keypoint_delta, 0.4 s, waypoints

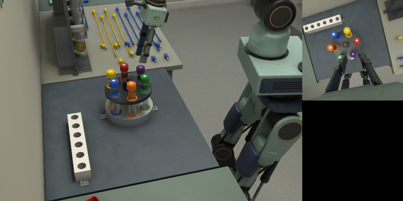R -35 626 1121, -25 97 -6, -26 0 97, 42. Camera 853, 0 59 80, 100 1 0

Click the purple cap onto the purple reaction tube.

R499500500502500499502501499
